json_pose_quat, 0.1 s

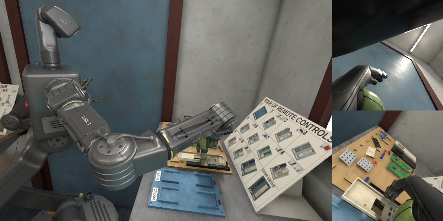R 423 -475 79, 0 -1 -100, 65 76 -1, 43, tips 15 18 124, 24 77 125, 6 77 125, -10 43 56, -22 42 50. L 217 147 203, 84 -24 49, 44 -24 -86, 96, tips 15 12 123, 21 -106 124, 4 -106 125, -13 -107 122, -28 -104 102. Base. Camera -19 -822 435, 57 75 -33, 81 -58 8
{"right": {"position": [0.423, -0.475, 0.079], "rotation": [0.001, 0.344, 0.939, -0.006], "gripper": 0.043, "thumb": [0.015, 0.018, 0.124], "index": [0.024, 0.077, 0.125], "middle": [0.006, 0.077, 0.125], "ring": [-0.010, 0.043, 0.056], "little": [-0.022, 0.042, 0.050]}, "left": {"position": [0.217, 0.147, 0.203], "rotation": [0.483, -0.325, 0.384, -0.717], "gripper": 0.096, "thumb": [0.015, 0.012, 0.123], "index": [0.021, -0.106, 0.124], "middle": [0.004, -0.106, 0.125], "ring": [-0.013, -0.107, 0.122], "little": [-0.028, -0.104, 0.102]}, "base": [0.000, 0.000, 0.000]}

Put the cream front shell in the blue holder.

{"right": {"position": [0.387, -0.496, 0.079], "rotation": [0.001, 0.341, 0.940, -0.006], "gripper": 0.029, "thumb": [0.015, 0.030, 0.122], "index": [0.023, 0.071, 0.124], "middle": [0.007, 0.070, 0.123], "little": [-0.022, 0.042, 0.051]}, "left": {"rotation": [0.483, -0.326, 0.383, -0.717]}}
